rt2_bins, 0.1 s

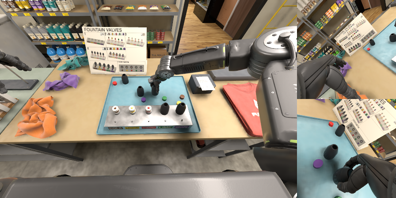R 544 -50 70, -17 -7 -98, 91 38 -18, 38, tips 13 14 104, 20 65 105, 5 65 105, -8 34 52, -18 33 47. L 382 402 307, 0 0 -100, -100 0 0, 81, tips 13 10 103, 18 -89 104, 3 -89 105, -11 -90 102, -24 -88 86. Base. Head -1 53. Camera 127 0 527, 60 -2 -80, -2 -100 0

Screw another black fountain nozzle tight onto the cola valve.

0 124 135 144 128 128 143 184 128 128 128 128 128 128 128 128 128 128 128 127 129 128 126 128 128 128 128 128 128 0 128 128 128 128 128 128 128 128 128 128 128 128 128 128 128 128 128 128 128 128
